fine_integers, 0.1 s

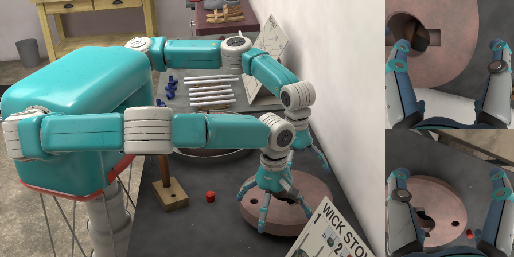R 559 -86 97, -1 0 -100, -100 10 1, 126, tips 0 -87 114, 87 0 114, 0 87 114, -87 0 114. L 578 116 95, 0 0 -100, -100 9 0, 126, tips 0 87 114, 86 0 114, 0 -87 114, -86 0 114. Base. Camera 736 -927 785, -35 81 -47, 93 36 -8
55929,-8565,9711,21092,-23203,-151,12610,0,-8651,11389,8663,0,11414,0,8662,11414,-8663,0,11414,57760,11586,9456,21167,-23197,39,12610,0,8657,11414,8606,0,11439,0,-8650,11427,-8598,0,11449,0,0,0

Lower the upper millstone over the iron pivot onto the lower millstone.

56015,-8365,8052,21089,-23192,-149,12610,0,-8671,11348,8664,0,11393,0,8664,11393,-8664,0,11393,57750,11681,7794,21161,-23196,24,12610,0,8649,11420,8639,0,11419,0,-8633,11420,-8631,0,11429,-3,-3,6
